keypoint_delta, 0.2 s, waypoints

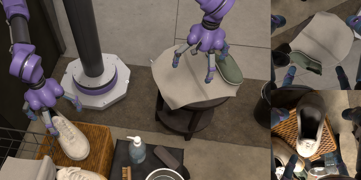R -321 840 458, 9 99 -9, 98 -7 18, 158, tips 0 -89 180, 88 0 180, 0 88 180, -88 0 180. L 246 729 632, 0 100 0, -98 0 -20, 175, tips 0 97 179, 97 0 179, 0 -97 179, -97 0 179. Camera 1517, -1 83 56, 100 1 0

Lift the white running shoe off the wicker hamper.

R487533502507503508501496482t500506499i498500499m500498499r502500499 L500500500495500499504500501t500500500i500500500m500500500r500500500
